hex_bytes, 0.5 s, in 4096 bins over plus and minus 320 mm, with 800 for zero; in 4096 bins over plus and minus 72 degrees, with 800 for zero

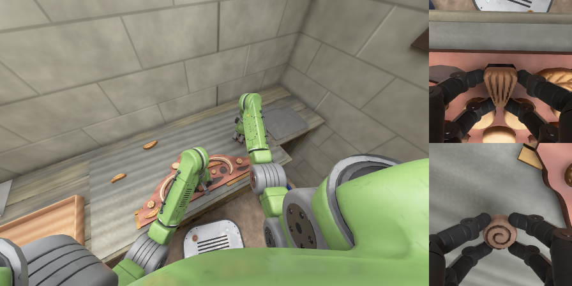R 148 651 469, 0 100 0, -62 0 -78, 18, tips 19 -17 145, 18 16 145, -18 16 145, -18 -17 146. L -65 672 217, 0 100 0, -89 0 -46, 32, tips 19 24 146, 18 -24 146, -18 -12 146, -18 12 146. Base. Camera 734, 0 83 56, 100 0 0

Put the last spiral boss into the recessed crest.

800800800800800800FA68008008008008008008008008008008008007FF8018537FE80280FDC9800800800800800800800800800800800800800800800
